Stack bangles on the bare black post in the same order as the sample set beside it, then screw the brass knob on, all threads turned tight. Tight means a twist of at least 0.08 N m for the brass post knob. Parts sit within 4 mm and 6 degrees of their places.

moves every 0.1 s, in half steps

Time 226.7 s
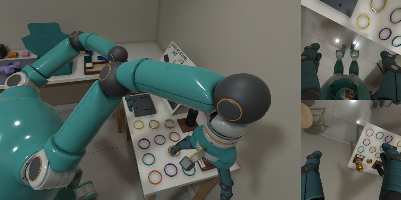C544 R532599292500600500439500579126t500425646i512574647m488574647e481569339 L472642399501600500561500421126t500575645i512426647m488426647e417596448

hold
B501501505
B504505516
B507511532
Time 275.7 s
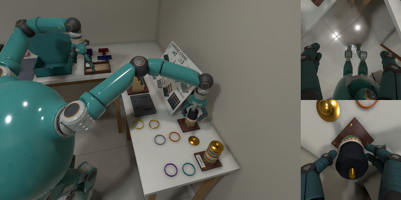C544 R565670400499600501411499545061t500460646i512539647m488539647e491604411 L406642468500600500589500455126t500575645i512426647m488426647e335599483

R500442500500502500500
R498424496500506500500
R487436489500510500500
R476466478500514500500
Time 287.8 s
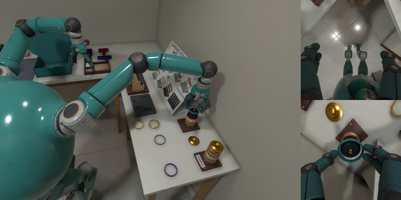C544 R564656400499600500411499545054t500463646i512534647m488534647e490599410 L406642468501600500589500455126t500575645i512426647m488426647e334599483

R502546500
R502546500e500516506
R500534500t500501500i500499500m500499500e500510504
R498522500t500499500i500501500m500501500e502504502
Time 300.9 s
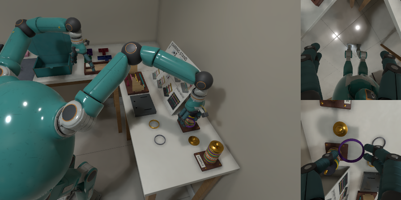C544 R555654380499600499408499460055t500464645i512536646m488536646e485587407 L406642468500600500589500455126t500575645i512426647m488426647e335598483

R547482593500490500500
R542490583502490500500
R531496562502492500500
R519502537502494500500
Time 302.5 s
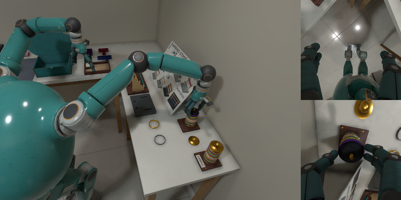C544 R565662400499600500412499453055t500464645i512536646m488536647e491596408 L406642468501600500589500455126t500575645i512426647m488426647e335599483

R500508500t500498500i500503500m500503500
Rt500497500m500503500
hold
hold
R500488500
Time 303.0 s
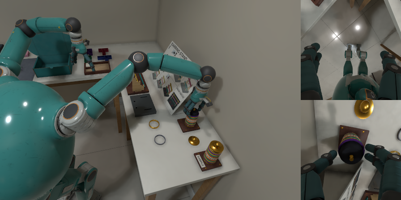C544 R565662400499600500412499453061t500461645i512538646m488538646e491597408 L406642468501600500589500455126t500575645i512426647m488426647e335599483

R498472500
R488456499500498500500
R474448498498494500500
R448464498500492500500
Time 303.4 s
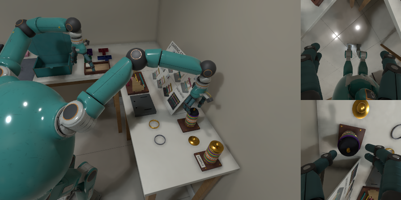C544 R562654400499600499413499451061t500461645i512538646m488538646e488592408 L406642468500600500589500455126t500575645i512426647m488426647e335599483

R423492496500490500500
R409518495500488500500
R407536495500488500500
R407548495500488500500e426484531
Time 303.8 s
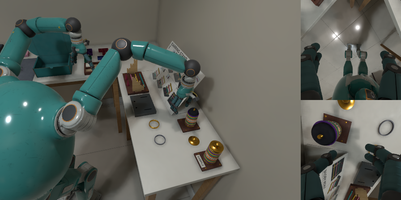C544 R544657399499600500417499444061t500461645i512538646m488539646e472586416 L406642468500600500589500455126t500575645i512426647m488426647e335599483

R411554494498490500500e434488525
R413560494498490502500e438510533
R417562496500488502500e443530538
R425564495500488500500
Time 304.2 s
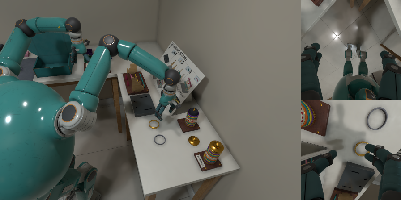C544 R525669398499600499422499437061t500461645i512538646m488539646e458588423 L406642468500600500589500455126t500575645i512426647m488426647e335599483

R436558497500490500500
R454544497500492502500e471524520
R472528498500492502500e482534521
R488514501
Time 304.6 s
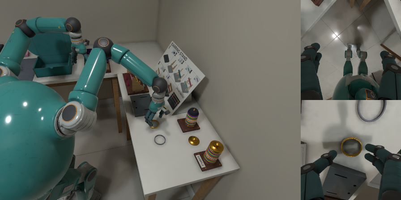C544 R514679397499600499427499432061t500461645i512538646m488539646e451593427 L406642468500600500589500455126t500575645i512426647m488426647e335599483

hold
R500500500
hold
R500502500
R500508500
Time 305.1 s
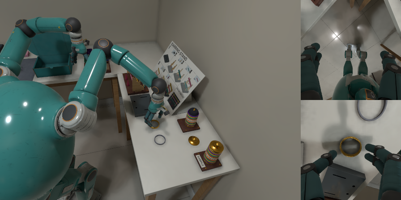C544 R514679398499600499427499432061t500461645i512538646m488539646e451594428 L406642468501600500589500455126t500575645i512426647m488426647e335599483

R500516500
R500526500
R500532502t500504500i500496500m500496500
R500526502t500505500i500495500m500495500
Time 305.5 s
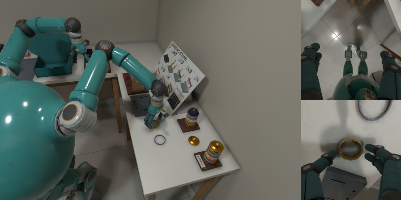C544 R514684398499600499427499432060t500461645i512538646m488538647e452597429 L406642468501600500589500455126t500575645i512426647m488426647e335599483

R500518500i500495500m500495500
Rt500505500i500495500m500495500
Rt500503500i500498500m500498500
Rt500506499i500496499m500496499
Rt500508499i500495499m500495499
hold
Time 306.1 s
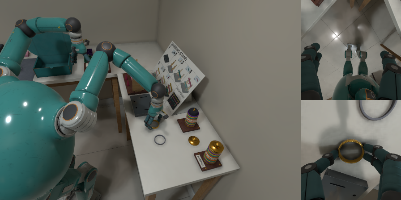C544 R514686398499600499427499432053t500464645i512535646m488535646e453598429 L406642468501600500589500455126t500575645i512426647m488426647e335599483

Rt500509499i500494500m500494500
R500500500
R500490500m500494499
R502476500
R516454501498494500500
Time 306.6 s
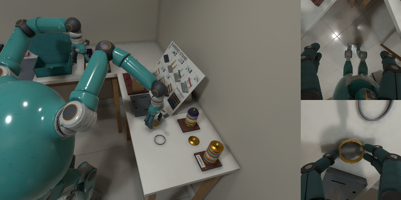C544 R514684398499600499427499432053t500465645i512535647m488535647e452597429 L406642468500600500589500455126t500575645i512426647m488426647e335599483

R534438504498486500500
R554432504500480500500
R568434503500476500500
R576436502500474500500
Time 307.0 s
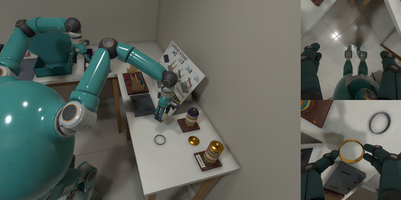C544 R525670398499600499437498422053t500465645i512535647m488535646e457591425 L406642468501600500589500455126t500575645i512426647m488426647e335599483

R580440502500474500500
R585442504500474500500
R585448504500474500500
R586452504500474498500
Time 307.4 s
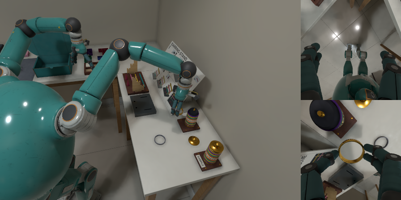C544 R545657399499600498456498410053t500465645i512535647m488535646e471588418 L406642468501600500589500455126t500575645i512426647m488426647e334599483

R587456506500474498500
R585464504500474500500
R577476504502474500500
R554494504502478498500
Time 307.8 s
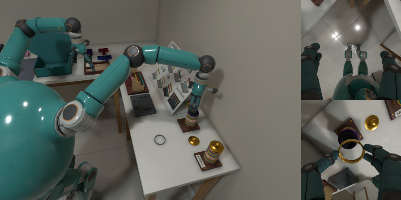C544 R562650400499600498473498404053t500465645i512535647m488535646e486590408 L406642468501600500589500455126t500575645i512426647m488426647e334599483

R530506504502482498500
R512508503
hold
hold
hold
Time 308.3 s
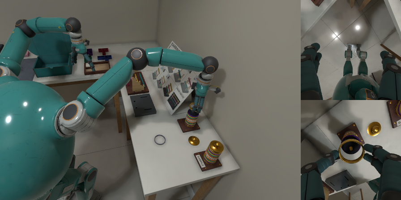C544 R565651400500600499479499402053t500465645i512535647m488535646e489592406 L406642468501600500589500455126t500575645i512426647m488426647e335599483

R500510500
R500522502500498500500
R500534502
R500536500t500506499i500495499m500495500
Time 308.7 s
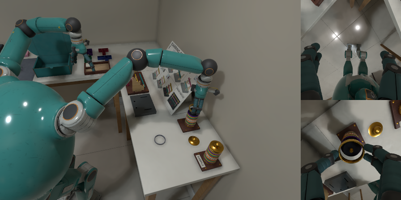C544 R565654400500600499480499402053t500465645i512535647m488535646e490593407 L406642468500600500589500455126t500575645i512426647m488426647e335599483

R500530500t500502500i500498500m500498500
R500520500t500499500i500501500m500501500
Rt500498500i500502500m500502500
Rt500497500i500504500m500504500
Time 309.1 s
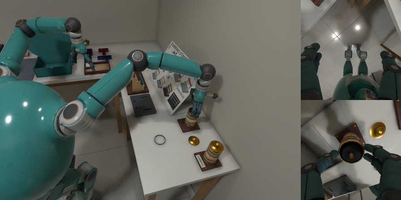C544 R565660400500600499480499402056t500463646i512536647m488536647e490595408 L406642468500600500589500455126t500575645i512426647m488426647e335599483

Rt500497500
Rm500502500
Rt500505500i500495500m500495500
R500486500t500512500i500488500m500488500
R504472498i500488500m500488500
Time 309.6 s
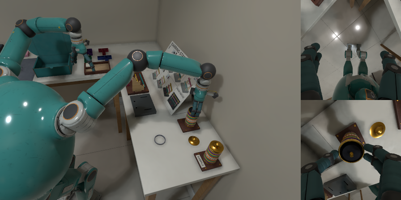C544 R565658400500600499480499402053t500464646i512535647m488534647e490595408 L406642468500600500589500455126t500575645i512426647m488426647e335599483

R519466489500504500500t500504499i500497499m500497499
R534472475500506500500t500516495i500490497m500491497
R537504455500508500500t500526491i500482495m500483495
R532540438500510500500t500527491i500480495m500480495
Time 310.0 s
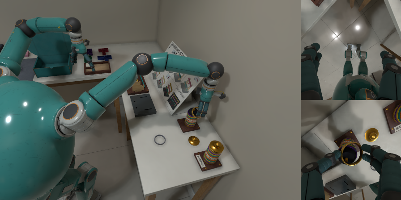C544 R571656394500600499475499403030t500478642i512525645m488526645e495595402 L406642468501600500589500455126t500575645i512426647m488426647e334599483

R514564423498512500500t500526491i500480495m500478495e525516480
R494574422500512500500t500513497i500487497m500486497
R479570427500510500500t500483508i500510504m500510504
R483542455500506500500
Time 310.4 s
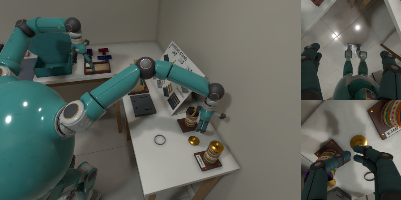C544 R569671378499600499467499405014t500486642i512517644m488517644e499598399 L406642468501600500589500455126t500575645i512426647m488426647e335599483

R493514486i500513504
hold
hold
hold
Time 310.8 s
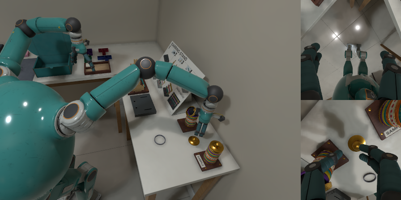C544 R569671377499600499467499406036t500473646i512525646m488526646e499598400 L406642468501600500589500455126t500575645i512426647m488426647e335599483

R500492498
R498482498
R492466501497496492500
R484452503495490484500t500496500i500505500m500504500
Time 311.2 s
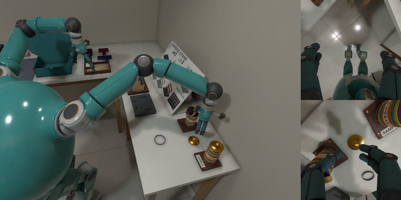C544 R568666377503600498469499405036t500473646i512526646m488526646e497596401 L406642468500600500589500455126t500575645i512426647m488426647e335599483

R475438510494486476500t500487500i500513500m500512500
R465432517492484473500t500485500i500516500m500515500
R458436525492482471500t500488500
R450442534494480470500
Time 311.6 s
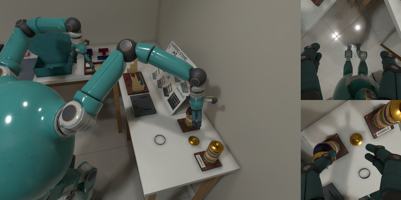C544 R561652382524597494481499402065t500458646i512541646m488540646e479585410 L406642468500600500589500455126t500575645i512426647m488426647e335599483

R449456544496482470500e394484554
R451472550496482468500e396506556
R462494555496482468500e406522553
R474512552498482470500e425532544
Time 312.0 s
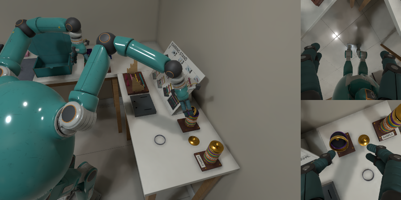C544 R552647392547588497495499400067t500457646i512542646m488541646e457584421 L406642468500600500589500455126t500575645i512426647m488426647e335599483

R491528545500480470500e446530532
R504538534502482470500e467524520
R507532520502486474500e481530519
R507522510501488480500e491540521
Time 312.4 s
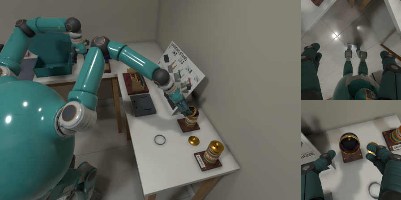C544 R553654398564577503506499400067t500457646i512542646m488541646e449591427 L406642468500600500589500455126t500575645i512426647m488426647e335599483

R504510506e499530514
hold
hold
hold
R504504500500496498500t500501500i500499500m500499500
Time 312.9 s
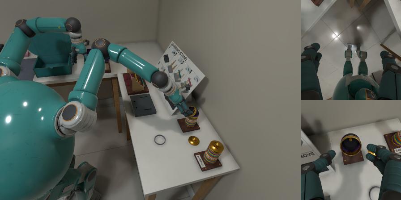C544 R553655399566575505508499400067t500457646i512542646m488541646e448594428 L406642468501600500589500455126t500575645i512426647m488426647e335599483

R510510499500492498500
R518518499
R522522502
R520524503
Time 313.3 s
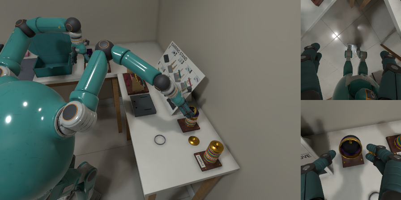C544 R556658399566575507512499401066t500458646i512541646m488541646e453597429 L406642468501600500589500455126t500575645i512426647m488426647e335599483

R518520503
R512514501
R508508501
hold
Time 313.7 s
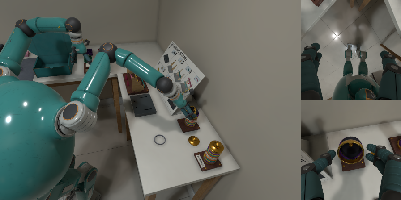C544 R559661399566575507512499401066t500458646i512541646m488541646e456599429 L406642468501600500589500455126t500575645i512426647m488426647e335599483

hold
R500500500t500504500i500496500m500496500
Rt500507500i500493500m500494500
Rt500504499i500497500m500497500
Rt500503500i500497500m500497500
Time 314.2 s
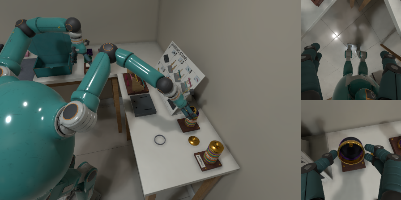C544 R559661399566575507512499401057t500463646i512537646m488537646e456600429 L406642468501600500589500455126t500575645i512426647m488426647e335599483

Rt500505500i500495500m500495500
hold
Rt500499500i500499500m500500501
Rt500503499i500498500m500498500
Rt500507498i500496499m500495499
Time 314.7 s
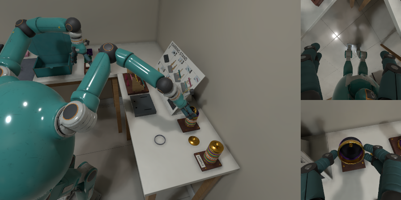C544 R559661399566575507512499401055t500463646i512535647m488536647e456599429 L406642468501600500589500455126t500575645i512426647m488426647e335599483

Rt500509498i500495499
Rt500509499i500494499m500494499
hold
Rm500493499
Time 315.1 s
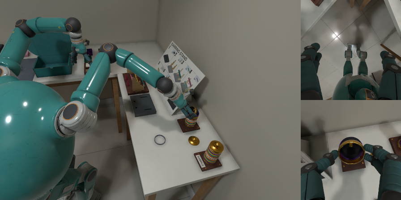C544 R559661399566575507512499401053t500465645i512535646m488535647e456600429 L406642468500600500589500455126t500575645i512426647m488426647e335599483

Ri500494499
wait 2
R500498500
R500494500
R502490500e502486494
R502488500500500502500
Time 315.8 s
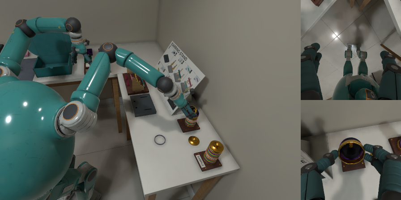C544 R560660399566575507512499401053t500465645i512535646m488535647e456598429 L406642468500600500589500455126t500575645i512426647m488426647e335599483

R502486500499504510500
R502484502497510520500
R506484502498514528500
R508484501498514532500
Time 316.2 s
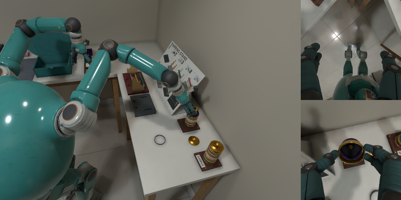C544 R560657400556583503506499400053t500465645i512535646m488535647e459594426 L406642468501600500589500455126t500575645i512426647m488426647e334599483

R510484501498516534500
R510486501499516536500
R512488501501516536500
R514490501502516534500
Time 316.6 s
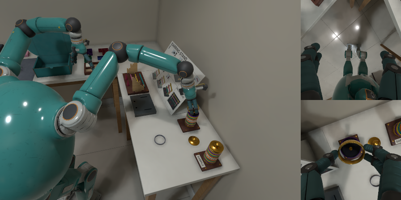C544 R562654400533595497495499400053t500465645i512535646m488535647e470594421 L406642468501600500589500455126t500575645i512426647m488426647e334599483

R514490499502516534500
R512492499504516534500
R510496501504514530500
R508498501504512524500
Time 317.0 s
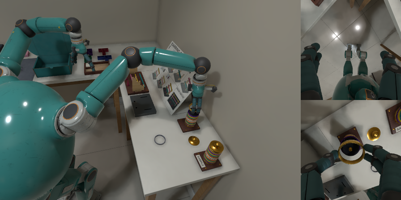C544 R564653400509600497483498401053t500465645i512535646m488535647e484595413 L406642468501600500589500455126t500575645i512426647m488426647e334599483

R506498500503508516500
R504498500503504510500
R500498500502502506500
hold
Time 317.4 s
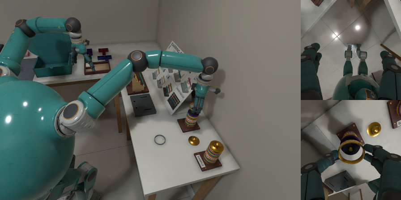C544 R565652400500600499479498402053t500465645i512535646m488535647e490596409 L406642468501600500589500455126t500575645i512426647m488426647e334599483

hold
hold
R502510502
R502522504
R502532502
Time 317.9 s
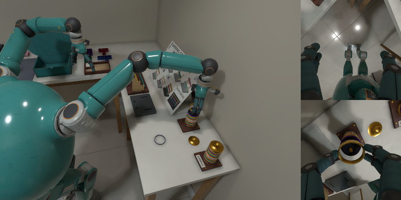C544 R565654400499600499479499402053t500465645i512535646m488535647e490597409 L406642468501600500589500455126t500575645i512426647m488426647e335599483

R500536500t500506499i500495500m500495499
R500530500t500502500i500498500m500498500
R500520500t500499500i500501500m500501500
Rt500498500i500502500m500502500
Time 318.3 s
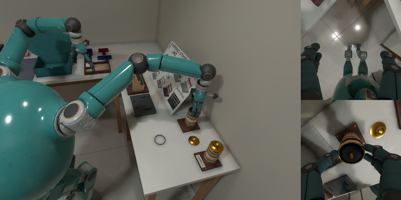C544 R565661400499600499479499402054t500464646i512535647m488535647e490600410 L406642468500600500589500455126t500575645i512426647m488426647e335599483

R500502500t500497500i500504500m500504500
Rt500497500
Rt500497500i500502500m500502500
R500498500
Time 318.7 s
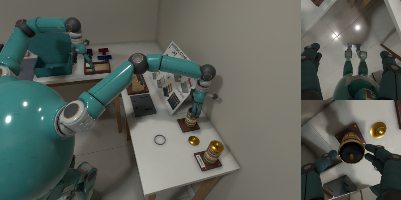C544 R565661400500600499479499402061t500460646i512539647m488539647e490600410 L406642468500600500589500455126t500575645i512426647m488426647e335599483

R500488500
R500472498
R501452486
R502438470t500504500i500496500m500496500
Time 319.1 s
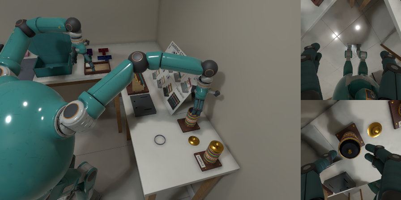C544 R565653398500600499479499402062t500460646i512539647m488539647e490597409 L406642468500600500589500455126t500575645i512426647m488426647e335599483

R502448442500502500500t500512500i500488500m500488500
R502472422500506500500t500512500i500488500m500488500
R504510414500510500500t500504500i500497500m500497500
R504542415500510500500t500512497i500490498m500490498
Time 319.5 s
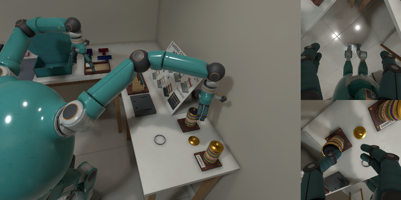C544 R565650382500600499474499403042t500470646i512529647m488529647e493593403 L406642468501600500589500455126t500575645i512426647m488426647e334599483

R503572430500510500500t500504499i500497499m500497499
R502590450500510500500t500513497i500490498m500490498
R502594470498512500500t500497501i500501501m500501501
R501588484498512500500
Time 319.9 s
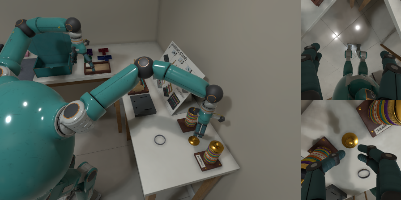C544 R566669372499600499467499406029t500477644i512523646m488523646e497599402 L406642468501600500589500455126t500575645i512426647m488426647e334599483

R500564494500510500500
R500540498500506498500
R500518500
R500506500
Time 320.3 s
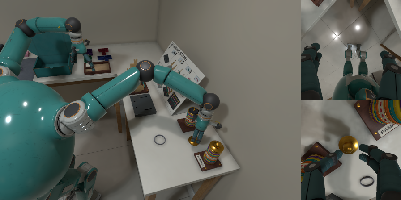C544 R566677371500600499463499407035t500473645i512525647m488526647e498604404 L406642468501600500589500455126t500575645i512426647m488426647e334599483

hold
hold
R502506506
R505516512
R503530512
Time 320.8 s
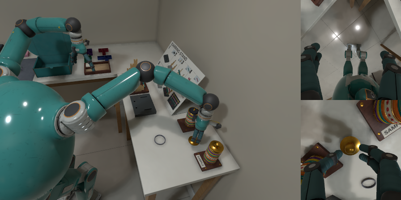C544 R566679373500600499463499407035t500473645i512525647m488526647e499605404 L406642468501600500589500455126t500575645i512426647m488426647e334599483

R503536508t500503500i500496500m500496500
R502530502t500511500i500488500m500488500
R500520500t500511500i500488500m500488500
R500510500i500493500m500493500
